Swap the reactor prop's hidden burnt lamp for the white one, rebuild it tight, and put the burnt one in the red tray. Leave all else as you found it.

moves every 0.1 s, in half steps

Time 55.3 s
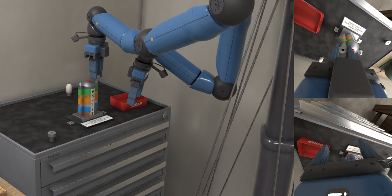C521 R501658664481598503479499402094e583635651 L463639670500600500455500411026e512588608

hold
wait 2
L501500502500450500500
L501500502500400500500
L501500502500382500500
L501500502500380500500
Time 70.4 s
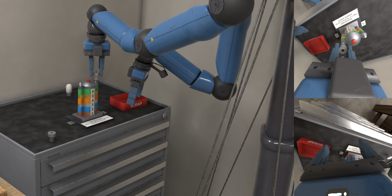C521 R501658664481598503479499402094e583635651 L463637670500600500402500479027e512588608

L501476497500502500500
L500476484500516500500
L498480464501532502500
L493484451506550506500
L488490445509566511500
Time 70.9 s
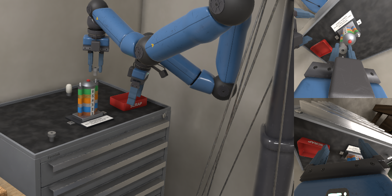C521 R501658664481598503479499402094e583635651 L463631664498600502400498502027e513595603

L482498444508576514500
L480508447502580512500
L476520454495584507500
L475528459489584501500
L474534462485582494500
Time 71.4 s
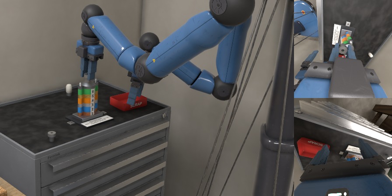C521 R501658664481598503479499402094e583635651 L457635650494600506429491570027e513604593

L475536464484582493500
L473540465490582494500
L471544464496584497500
L469550460500586500500
L468556456500584500500
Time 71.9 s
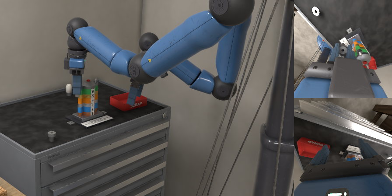C521 R501658664481598503479499402094e583635651 L449647640500600500501500600027e509604589

L469570453500578500500
L468578451501568502500
L474580457501552502500
L482574469501534502500
L490560483498518501500
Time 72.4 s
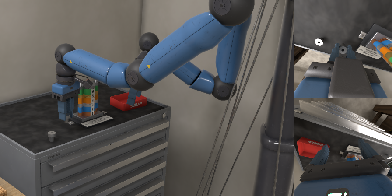C521 R501658664481598503479499402094e583635651 L441668628500600501554499584027e507607582

L496544493498508501500
L500528500
L500520500
hold
L500502500
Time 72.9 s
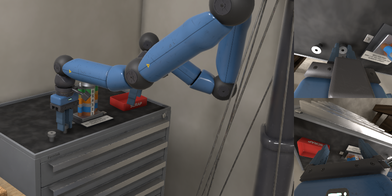C521 R501658664481598503479499402094e583635651 L441675628500600500557500582027e506606583

hold
hold
R498484501501500506500 L502500499500500500511
R498468501501500511500 L502498499
R498464501501500511500 L500480500
R497468499501500511500 L502460503500502500540
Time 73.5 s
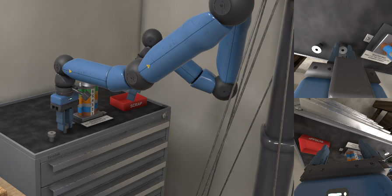C521 R500653664475597504479499402094e584635650 L441674627500600500557500582033e507606583

R499480498 L504442516500518500539
R500494500501500502500 L509432529500536500500
L512420546500552500500
L515416556500564500500
L518414561500572500500
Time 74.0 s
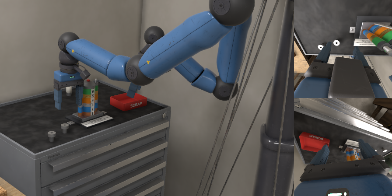C521 R500650664472596505479499402094e584635650 L443657635500600500579500561073e507603588

L523418561500574500500
L524434560500578500500
L528452558499582498500
L530472557499582498500
L530488554500582500500
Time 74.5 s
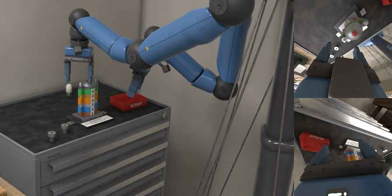C521 R500650664472596505479499402094e584635650 L450639652500600500600500491073e507594598

L533504550500582500500
L530516545500576500500
L522536531500552500500
L512552516503526501500
L503564505503510501500
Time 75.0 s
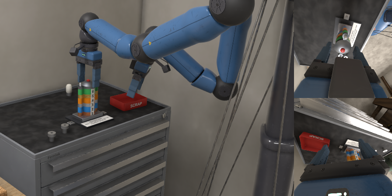C521 R500650664472596504479499402094e584635650 L457646664500600500574500433072e510591603

L500568500
L499560498500500500500
L500544500
L500522500
L500506500500500500460
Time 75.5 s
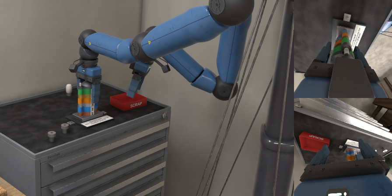C521 R500650664472596505479499402094e584635650 L457660663500600500573500432072e509590604

L500500500500500500460
L500498500500500500460
hold
L500500500500500500460
L500500500500500500460
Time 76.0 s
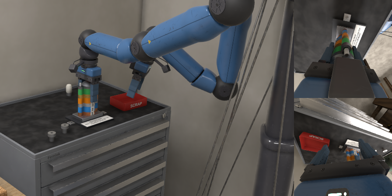C521 R500650664472596505479499402094e584635650 L457660663500600500573500432056e509589604

L500500500500500500490
L500500500500500500490
L500500500501500502490
hold
hold
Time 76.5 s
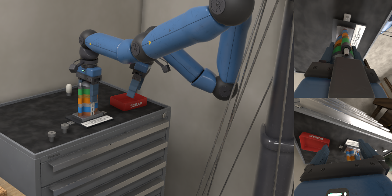C521 R500650664472596505479499402094e584635650 L457660663500600500573500432055e510590604

hold
hold
L500480500
L500460500
L500440500
R500498500498502501478 L502426499
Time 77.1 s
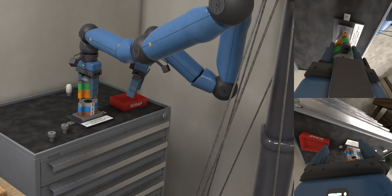C521 R500650664473596504479499402094e584635650 L457652663499600500573501432055e510592603

R496500500491512505500 L502420499
R490504503482524508500 L498422497
R481508506467540511500 L487428484500496500500
R473510508457554513500 L473436469500492500500
R468510509449560510500 L455444447499488498500
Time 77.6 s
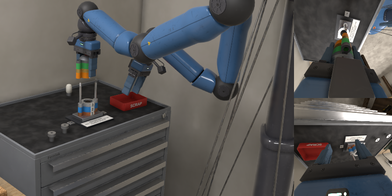C521 R497651665466594494458479412074e584635650 L455634661499600501575501434055e508590602

R468510509445560508500 L439454431499484498500
R468508509443558504500 L431476422500480500500
R468508509440556499500 L432502419500480500500
R469508510437554494500 L437522428500482500500
R469508510435552490500 L445534439500484500500
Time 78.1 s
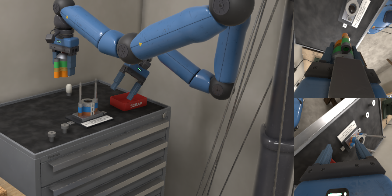C521 R487654668451580465422442477072e581635652 L436629640500600501585500448055e498589593

R469508510433548487500 L460532453500488500500
R467510511433546483500 L476520470500492500500
R464510513432544481500 L489508485
R462512514431540479500
R458514515433536478500
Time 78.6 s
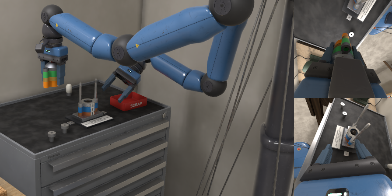C521 R478657671444561444418461541072e574634658 L430634632500600501589500454055e496589589

R453514515440532479500 L501498502
R458514512454522482500
R468512509467514486500
R482506505484506493500
R496500500496502497500
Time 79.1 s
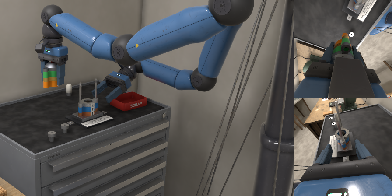C521 R467661675439542433426500568072e566632665 L430634633500600501589500454055e496589589

hold
hold
hold
hold
R488506486
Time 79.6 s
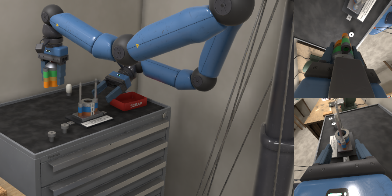C521 R467661674439542433427500568072e566632664 L430634633500600501589500454055e496589589

R472512470
R461516455
R457518451
R462516457
R471512468
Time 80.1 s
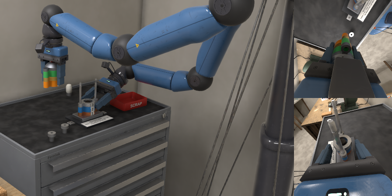C521 R457665664439543433426500568072e562631663 L430634632500600501589500454055e496589589

R486506483
R497500495
hold
hold
hold
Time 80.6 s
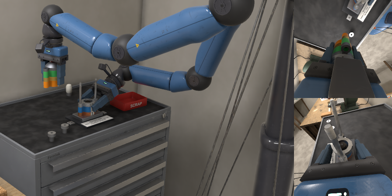C521 R455666661439543433426500568072e561631663 L430634633500600501589500454055e496589589

hold
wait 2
R502498499498500501460
R502498499499500503460
R502498499501500502460
hold
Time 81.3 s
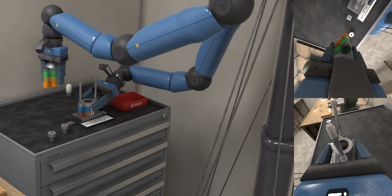C521 R455666661438542433426499568072e561631663 L430634633500600501589500454055e496589589

hold
R500500500500498500460
R500500500500498500490
R500500500500500500490
R500500500500502500490
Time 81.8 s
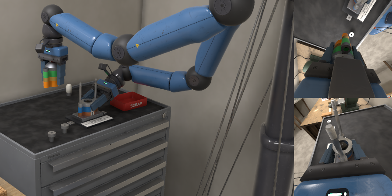C521 R455666661439542433426499567054e561631663 L430634633500600501589500454055e496589589

hold
hold
hold
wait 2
R502480499
R502458499
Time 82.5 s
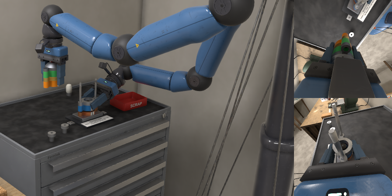C521 R455664661438542433427500568054e562631663 L430634633500600501589500454055e496589589

R500436500
R500420500
R502410499
R502408499
R498410501
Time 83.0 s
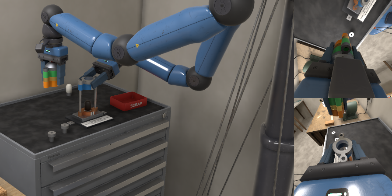C521 R455641661438542434427499568054e561631663 L430634633500600501589500454055e496589589

R493418508498502501500
R475454533500510500500
R453494559500518500500
R448538566500520500500
R450570567501522502500
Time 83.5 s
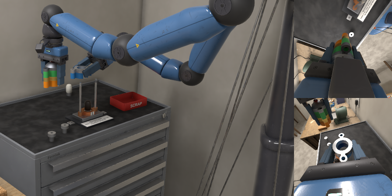C521 R445638674431542442435500576054e554628668 L430634633500600501589500454055e496589589

R456584564501522502500
R459586562500522500500
R462584563502520499500
R464584559503520501500
R471580546501516502500
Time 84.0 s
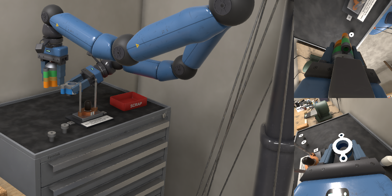C521 R434661690421541455450499587054e548624673 L430634633500600501589500454055e496589589

R481572531500512500500
R491558517
R498546505
R503532501
R502518499
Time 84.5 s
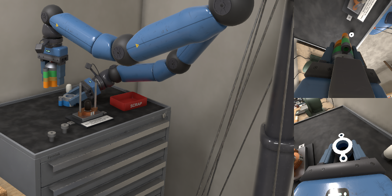C521 R432674693419542458454499589054e542620677 L430634633500600501589500454055e496589589

R502508499
hold
hold
R502500499500500500518
hold
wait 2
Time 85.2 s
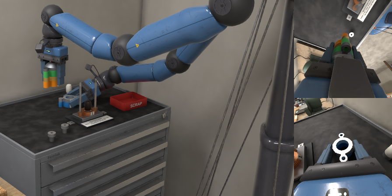C521 R432675693419542458454499589064e542620678 L430634633500600501589500454055e496589589

hold
hold
R500496500
R504480503
R511460503500500500461
R525444504503500501500
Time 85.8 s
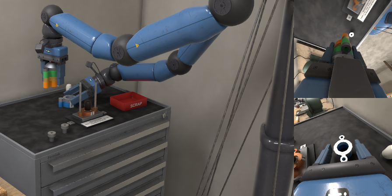C521 R433671694419542458454499589072e544621676 L430634633500600501589500454055e496589589

R540436503506500503500
R570456493514498504500
R593482482521496504500
R602494473533496507500
R598498466547494510500
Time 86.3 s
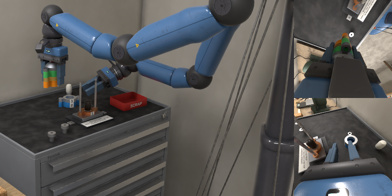C521 R450662692419545463453486587033e565632664 L430634633500600501589500454055e496589589

R586500454562488509500
R573500446576486508500
R556500441581484505500
R544500443580482503500
R534500446579480497500
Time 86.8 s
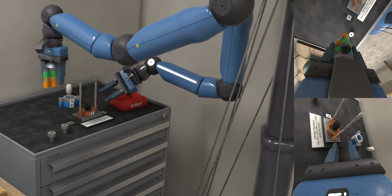C521 R471661677418557490446430547033e590634647 L430634632500600501589500454055e496589589

R529502449579478490500
R518502454578476484500
R509502458576476480500
R498502464575476479500
R489504467573474475500
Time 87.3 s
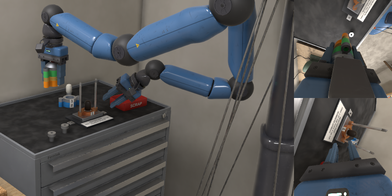C521 R475662665426565516433427485033e597634650 L430634633500600501589500454055e496589589

R482504471573474471500
R475502475571476467500
R468500479566476466500
R467500482558478465500
R474502487543484471500
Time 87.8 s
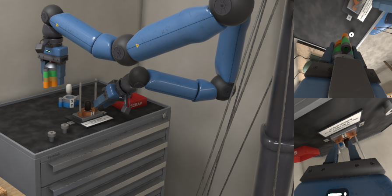C521 R468663658439565546430483431033e580635650 L430634633500600501589500454055e496589589

R482500492529490479500
R491500496515494489500
hold
hold
hold
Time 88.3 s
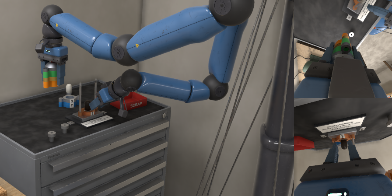C521 R465663656443564552433500426033e575634648 L430634633500600501589500454055e496589589

hold
hold
hold
R490502510
R478506522
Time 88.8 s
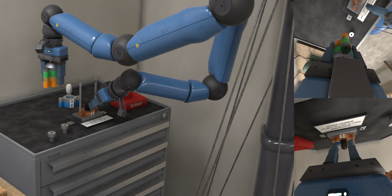C521 R463663658443564552432499426033e574634648 L430634632500600501589500454055e496589589

R470508528
R466510528
R469510527
R477506520
R488502511
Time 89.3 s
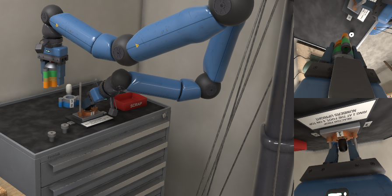C521 R456666664443564552432499426033e568633648 L430634633500600501589500454055e496589589

hold
hold
R502498499500500500467
hold
hold
hold
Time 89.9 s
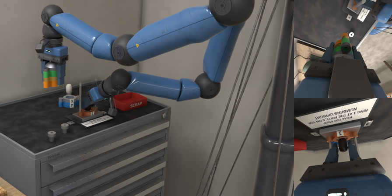C521 R455666665443564552432499426033e567633648 L430634633500600501589500454055e496589589

hold
hold
hold
R502498499
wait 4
R503496498
hold
hold
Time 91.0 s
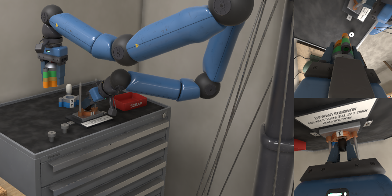C521 R455666665443564552432499426024e568633648 L430634633500600501589500454055e496589589

hold
R505492497
R505486497
R505480497
R505474497
R507474496
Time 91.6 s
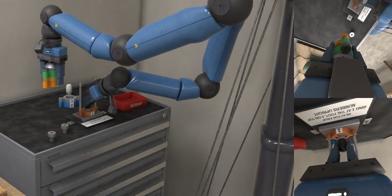C521 R455663665443564552432500426024e568633648 L429634633500600501589500454055e495589589

R503482498
R500484500
R498486501
R498490501
R500492500
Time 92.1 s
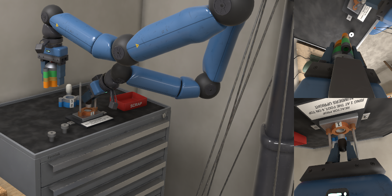C521 R456659664443564551432499426024e567633648 L430634633500600501589500454055e496589589

hold
hold
hold
hold
hold
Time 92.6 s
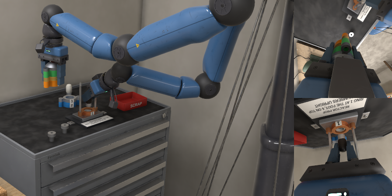C521 R456659664443564552432499426024e567633648 L430634633500600501589500454055e496589589

hold
hold
R501500502
hold
hold
hold
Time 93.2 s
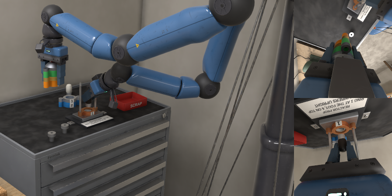C521 R456659665443564552432499426024e567633648 L430634633500600501589500454055e496589589

R514496488
R528494475
R543490467
R555488471
R559486508500502500500
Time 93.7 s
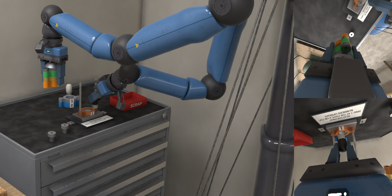C521 R463657659443564551433499426024e574634648 L430634633500600501589500454055e496589589

R556486551500506500500
R553492578500510500500
R550498589500514500500
R546502591500518500500
R546506591502520499500
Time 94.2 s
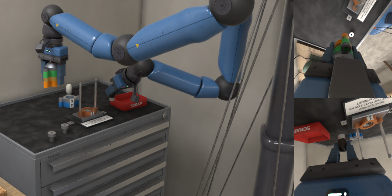C521 R479656679449565557425499434024e587635651 L430634633500600501589500454055e496589589

R546508591502522499500
R545506589500522500500
R544508587500522500500
R540508581502520499500
R531506560502516499500
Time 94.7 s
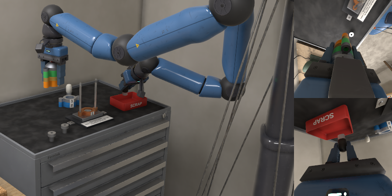C521 R491658703461565566414500449024e591634649 L430634633500600501589500454055e496589589

R520502539503510501500
R510500517
R505500504500502500500
hold
R500498500
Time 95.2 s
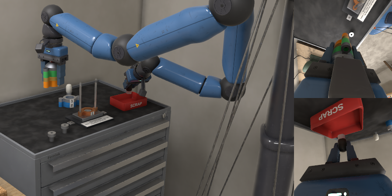C521 R494659708464564568411500454024e591634649 L430634633500600501589500454055e496589589

hold
hold
hold
R499512498
R499526498
R502536499
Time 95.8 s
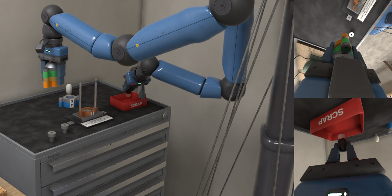C521 R493662708465564568411500454024e591634649 L430634633500600501589500454055e496589589

R502538499
R502534499
R502524499
R502518499
R502512499
